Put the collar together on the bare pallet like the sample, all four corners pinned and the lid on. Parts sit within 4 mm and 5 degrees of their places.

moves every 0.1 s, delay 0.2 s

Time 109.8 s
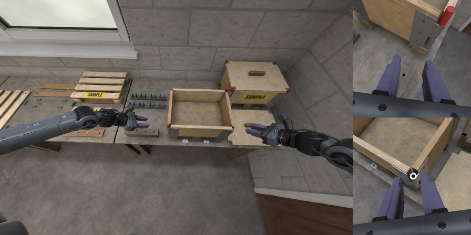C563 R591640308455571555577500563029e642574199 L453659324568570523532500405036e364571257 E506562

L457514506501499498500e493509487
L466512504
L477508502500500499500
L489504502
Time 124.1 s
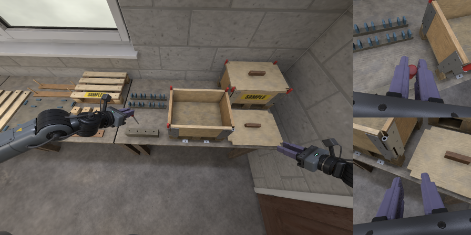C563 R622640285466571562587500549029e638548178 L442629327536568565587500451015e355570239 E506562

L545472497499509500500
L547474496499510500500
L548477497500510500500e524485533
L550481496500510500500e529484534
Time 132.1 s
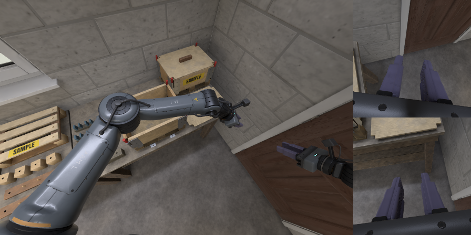C563 R622641285466571562587500549029e638548183 L581639316573569503504500400030e457573289 E506562

B503502420
B503502421
B503501423
B503501426
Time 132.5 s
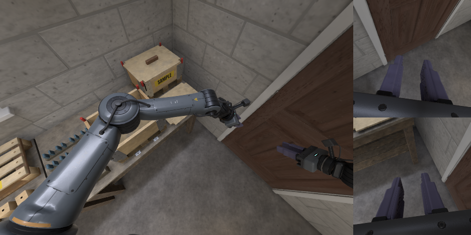C563 R622641285466570562587500549029e638548183 L581639316573569503504500400030e457573289 E506562

B502502430
B502502435
B502501440
B502501445
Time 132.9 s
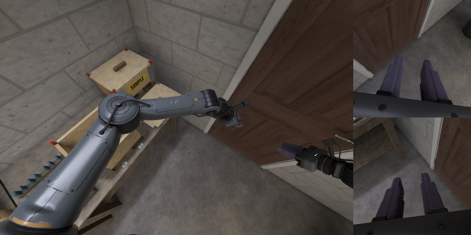C563 R622640285466570562587500549029e638548178 L581639316573569504504500400030e460573290 E506562

B502501451
B501502457
B500502465
B500501473
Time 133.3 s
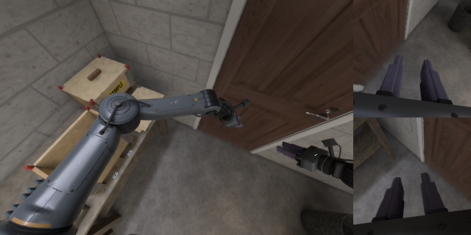C563 R622641285466570562587500549029e638548181 L581639316573569504504500400030e459573290 E506562

B500500481
B500500488
hold
hold
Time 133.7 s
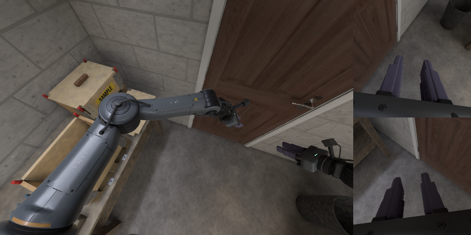C563 R622641285466570562587500549029e638548179 L581639316573569504504500400030e460573290 E506562

hold
hold
hold
E502500
E519497
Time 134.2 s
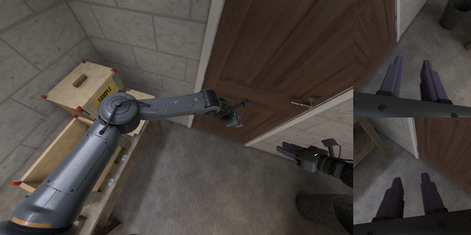C563 R622641285466571562587500549029e638548178 L580639316573569504504500400030e460573290 E506562

E549493
E584488
E612485
E627483
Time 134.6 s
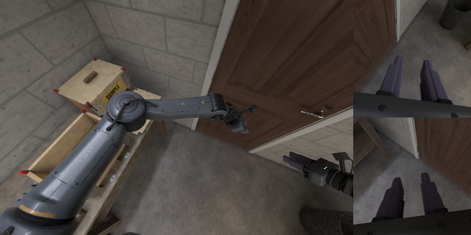C562 R626641276470571564591500542029e633549168 L587639309573569498497500400030e465573293 E510561

E626482
E610484
E580489
hold
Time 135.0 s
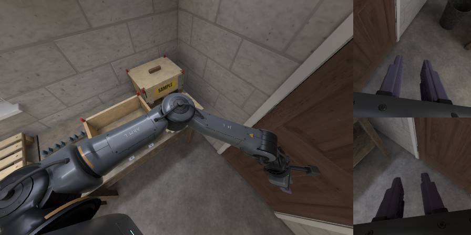C558 R629642198510571570599500485029e576550104 L614641248560569459443500418030e503575301 E544557

hold
hold
hold
hold
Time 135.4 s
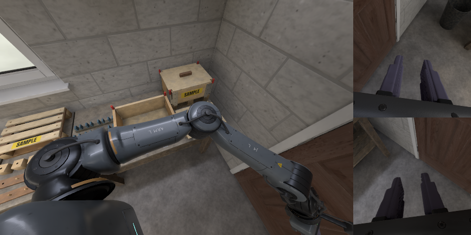C556 R619643171525571566594500465029e547551090 L615641223550569447427500432030e518575298 E556555

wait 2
L496503510500498500522
L492507522500496501500
L488512536500493501500
L485515544500491501500
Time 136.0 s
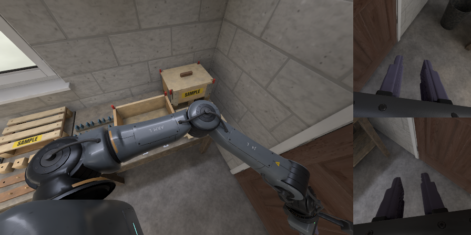C556 R618643171525571566594500465029e547551090 L614642225551569448428500431030e517576300 E556555

L482516548500491502500
L482516549501491502500
L482516549501490501500
L482517549500490501500
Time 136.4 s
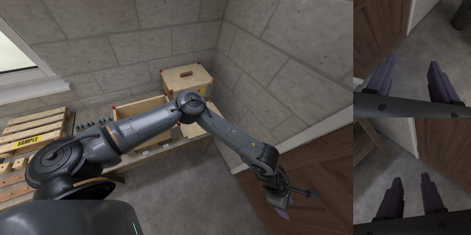C556 R618643171525571566594500465029e547551090 L607649245555570455438499422052e509578314 E556555

L482517549500491502500
L483517549500491502500
L483516549500490501500
L482516549501490501500
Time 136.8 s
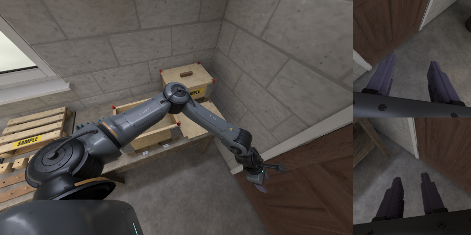C556 R618643171525571566594500465029e547551090 L600655264560571463449499414052e497581327 E556555

L482516549501491502500e474500518
L483516549500491502500e474502516
L482516550500490501500e474502515
L481517549500490501500e475503513
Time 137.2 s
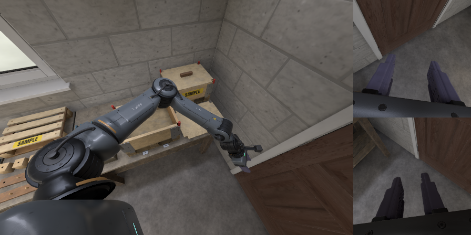C556 R618643171525571566594500465029e547551090 L591663289563573474463498407052e485583336 E556555

L482516549501491502500
L482516550501491502500
L482516550500490501500
L481517549500490501500
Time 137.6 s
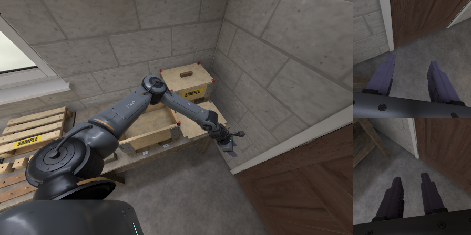C556 R618643171525571566594500465029e547551090 L582670311564575483478498403052e474584342 E556555

L481516549500490502500
L482516549500490502500
L482516549501491501500
L481517549501491501500
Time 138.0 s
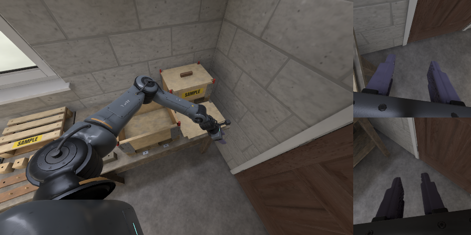C556 R618643171525571566594500465029e547551090 L574678333565576493493497400052e465587345 E556555

L481516549500490501500
L482515549500490501500e494503501
L481516549501490502500
L481516550501490502500
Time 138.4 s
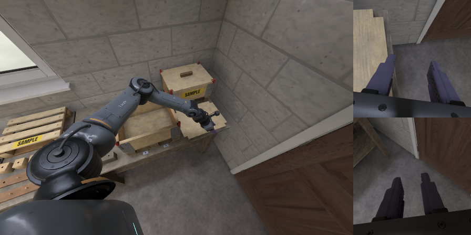C556 R618643171525571566594500465029e547551090 L565685355564577503507498400052e459590346 E556555

L481517549500490501500
L481516549501491501500
L482515548501491502500
L482515546501491502500
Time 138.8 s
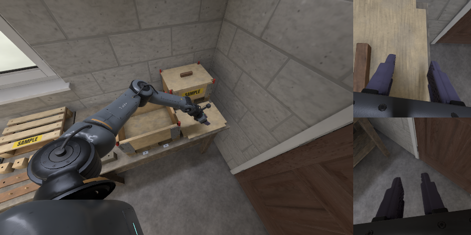C556 R618643171525571566594500465029e547551090 L557692377561579513522499403052e458592345 E556555

L486512536501492501500
L490508525500494500500
L496504512
L499501504
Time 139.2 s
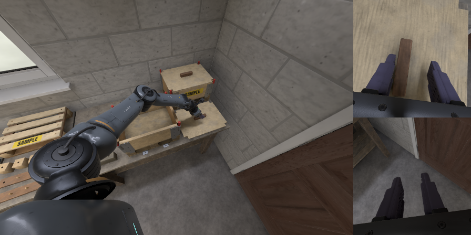C556 R618643171525571566593500465029e547551090 L550698395557580520534500406052e461598343 E556555

L500500500
hold
L500501500
L503509501
L506518502501500501460
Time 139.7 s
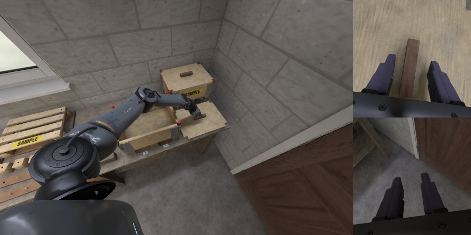C556 R618643171525571566594500465029e547551090 L549699397557580521535500406052e462599342 E556555

L507522502501500501460
L506519503500500500460
L503511502
L501503500500500500460
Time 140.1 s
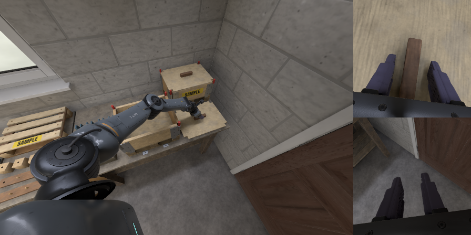C556 R618643171525571566593500465029e547551090 L551705398556580522535501406052e469605337 E556555

L500500501501500500472
hold
hold
hold
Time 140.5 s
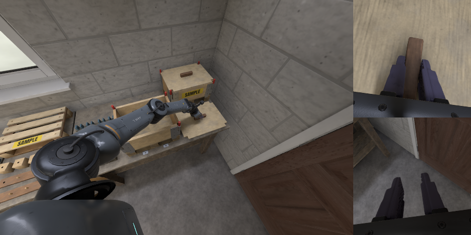C556 R618643171525571566594500465029e547551090 L552708398556580521535500406024e473609333 E556555

hold
hold
L499500501
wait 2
L499489502
L499477502
L501459503
L502446502500500499500
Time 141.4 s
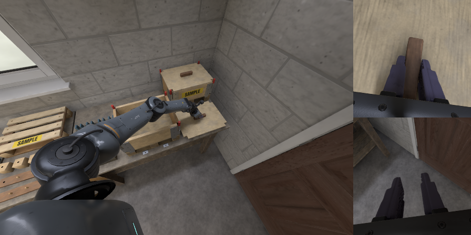C556 R618642171525571566594500465029e547551090 L551707398556580522535501406024e471608335 E556555

L502441501
L502443501
L502444501
L502443501e482467509
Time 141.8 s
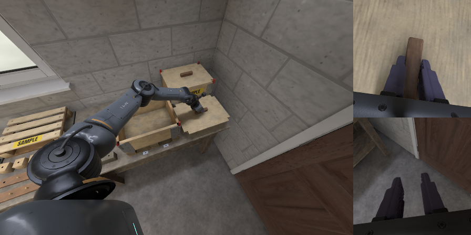C556 R618643171525571566594500465029e547551090 L551685398555580522536501407024e460592345 E556555

L502443501
L502443501
L501444501
L499447500
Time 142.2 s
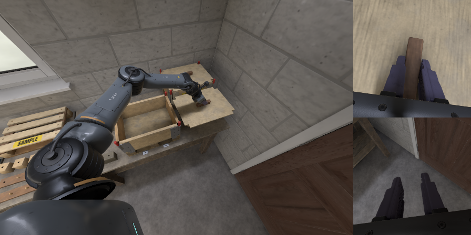C556 R618643171525571566594500465029e547551090 L551664398555580522535501407024e452578349 E556555

L489456497
L478467494
L464481490
L455489487
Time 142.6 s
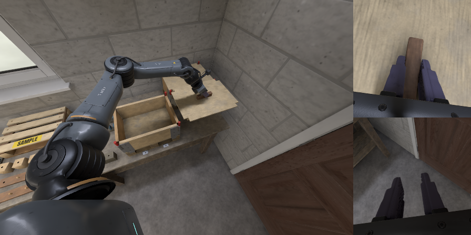C556 R618643171525571566594500465029e547551090 L547642397556580522536501407024e444569350 E556555

L450494486
L450494486
L451495486
L451494486
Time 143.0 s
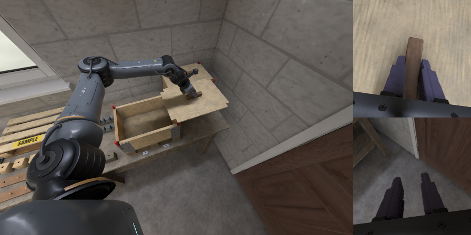C556 R618643171525571566594500465029e547551090 L527638391556580522536501407024e423568348 E556555

L451494486
L450494486
L450495486
L450495486e458512469
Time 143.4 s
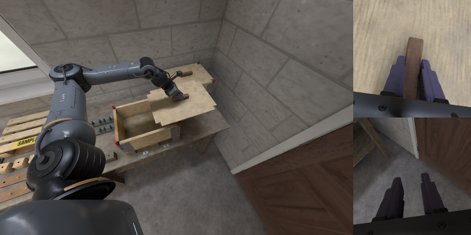C556 R618643171525571566594500465029e547551090 L508637385556580522535501406024e401571341 E556555

L450495486e460516466
L451495486
L450496486
L449495486
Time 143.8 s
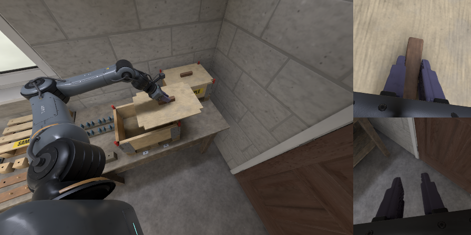C556 R618643171525571566594500465029e547551090 L482636377556580522535501406024e382577327 E556555

L449495486e471509457
L451496487e476508459
L456502489e481505463
L464508491e486503469
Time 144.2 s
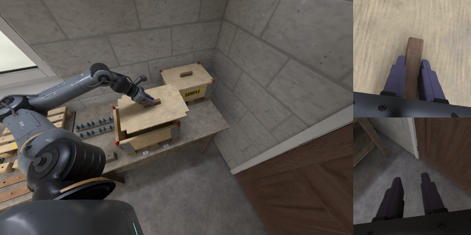C556 R618643171525571566594500465029e547551090 L463635371556580522535501406024e367580309 E556555

L478513495e492503480
L491514498e497503491
L498508500
L499501501
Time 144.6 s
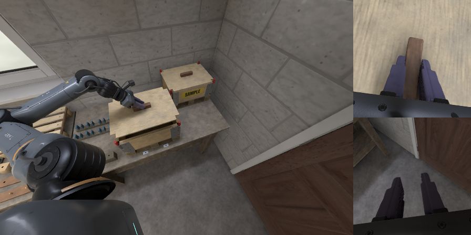C556 R618643171525571566594500465029e547551090 L448638367556580522535501406024e361582295 E556555

hold
hold
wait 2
L500505500
L500512500
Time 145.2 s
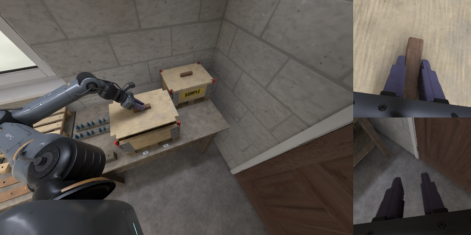C556 R618643171525571566594500465029e547551090 L447641367556580522535501406024e361583295 E556555

L500516499
L499516500499500500500
L499514500e501504501
L499512501e501506500
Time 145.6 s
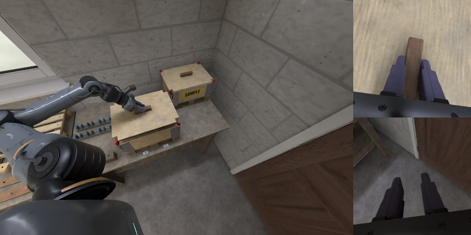C556 R618643171525571566594500465029e547551090 L447647367556580522535501406024e361583295 E556555

L500509500
L500508500500500500520
hold
hold
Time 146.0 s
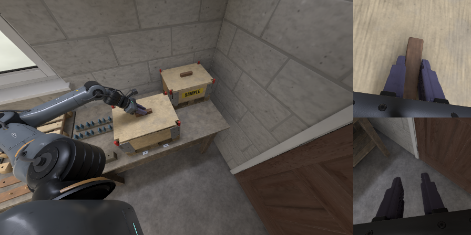C556 R618643171525571566594500465029e547551090 L447653366556580521535500406024e361585295 E556555

L499499500
hold
hold
hold
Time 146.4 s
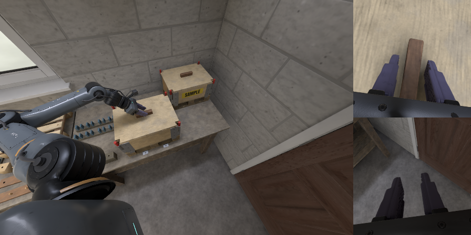C556 R618643171525571566594500465029e547551090 L448654367556580521535500406042e361585295 E556555

L500500500
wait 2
L499490500
L497480499
L488470496e494494487
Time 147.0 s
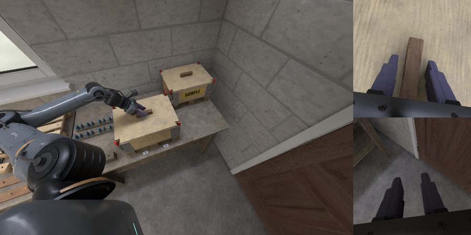C556 R618643171525571566594500465029e547551090 L447654367556580521535500406044e362585295 E556555

L478464491e492495479
L473463489
L473466490
L478473493
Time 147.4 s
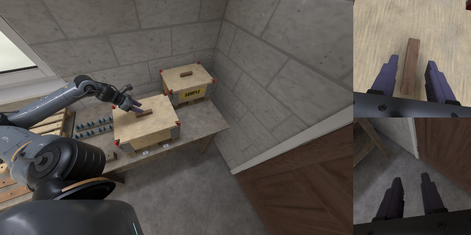C556 R618643171525571566594500465029e547551090 L444644365556580521535500406044e359583290 E556555

L486482495
L494492497
L498498499
hold
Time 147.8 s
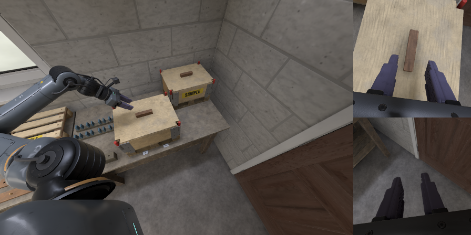C556 R618643171525571566594500465029e547551090 L433630361556580521535500406044e357578282 E556555

L500500500
hold
hold
hold
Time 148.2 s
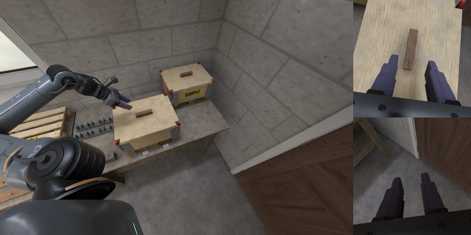C556 R618643171525571566594500465029e547551090 L432629361556580521535500406044e356578281 E556555

hold
hold
hold
hold
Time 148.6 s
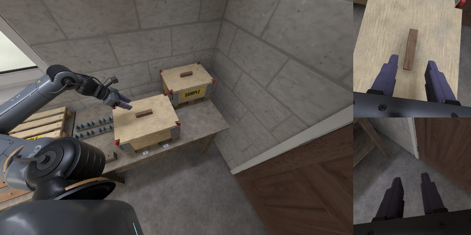C556 R618643171525571566594500465029e547551090 L432629361556580521535500406044e356578281 E556555

done
